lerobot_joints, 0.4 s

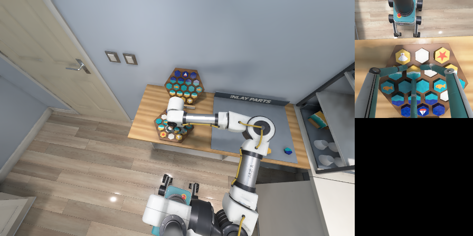R joints 115 10 -99 109 107 -79 33, 478 119 30, -1 0 -100, 45 89 0, 43, tips 0 -28 199, 23 13 200, -26 15 200. Torso joints 273. Base. Camera 131 14 880, 46 13 -88, 26 -97 0
{"j1.pos": 115.1, "j2.pos": 10.2, "j3.pos": -99.1, "j4.pos": 109.1, "j5.pos": 106.7, "j6.pos": -78.7, "j7.pos": 32.6, "grip.pos": 25, "thumb_x.pos": 0.0, "thumb_y.pos": -27.7, "thumb_z.pos": 199.0, "index_x.pos": 23.4, "index_y.pos": 13.3, "index_z.pos": 199.5, "middle_x.pos": -25.7, "middle_y.pos": 14.6, "middle_z.pos": 199.6, "t1.pos": 273.0, "forward.pos": 0.0, "left.pos": 0.0, "turn_left.pos": 0.0}

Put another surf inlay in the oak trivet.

{"j1.pos": 114.7, "j2.pos": 10.4, "j3.pos": -99.0, "j4.pos": 109.1, "j5.pos": 106.4, "j6.pos": -78.8, "j7.pos": 30.4, "grip.pos": 28, "thumb_x.pos": 0.0, "thumb_y.pos": -31.0, "thumb_z.pos": 199.1, "index_x.pos": 25.7, "index_y.pos": 14.4, "index_z.pos": 199.7, "middle_x.pos": -28.1, "middle_y.pos": 15.8, "middle_z.pos": 199.8, "t1.pos": 273.0, "forward.pos": 0.1, "left.pos": -0.2, "turn_left.pos": 0.0}
